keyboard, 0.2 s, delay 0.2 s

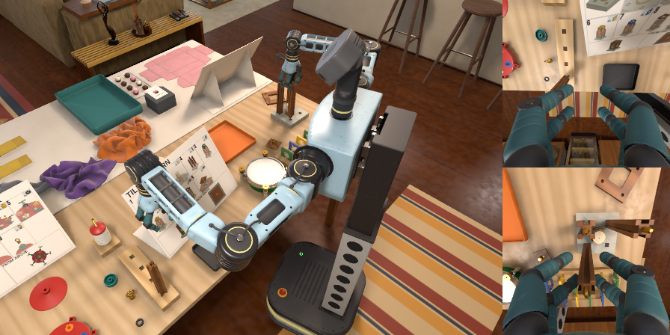R 171 936 1421, 0 100 1, 72 0 69, 36, tips 19 -26 131, 19 26 131, -19 16 130, -19 -15 130. L -275 856 610, 0 100 0, 69 0 72, 36, tips 19 26 131, 19 -26 131, -19 -26 131, -19 26 131. Base. Camera 1157, -1 72 69, 100 1 0

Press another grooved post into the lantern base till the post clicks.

R> a1 f4 s1 L> x1
